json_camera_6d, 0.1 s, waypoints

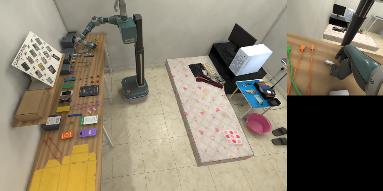R -672 -650 2094, 9 23 97, 100 -2 -9, 10, tips 18 29 107, 18 65 108, 6 43 74, -10 40 66, -21 39 59. Base. Camera 1305, -1 -60 -80
{"arm": {"position": [-0.672, -0.650, 2.094], "rotation": [0.001, -0.974, 0.228, 0.996, -0.020, -0.090], "gripper": 0.010, "thumb": [0.018, 0.029, 0.107], "index": [0.018, 0.065, 0.108], "middle": [0.006, 0.043, 0.074], "ring": [-0.010, 0.040, 0.066], "little": [-0.021, 0.039, 0.059]}, "base": [0.000, 0.000, 0.000]}

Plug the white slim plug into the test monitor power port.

{"arm": {"position": [-0.668, -0.648, 2.116], "rotation": [-0.040, -0.973, 0.228, 0.997, -0.055, -0.059], "gripper": 0.010, "thumb": [0.017, 0.028, 0.106], "index": [0.018, 0.065, 0.108], "middle": [0.006, 0.043, 0.074], "ring": [-0.010, 0.041, 0.065], "little": [-0.022, 0.039, 0.059]}, "base": [0.000, 0.000, 0.001]}
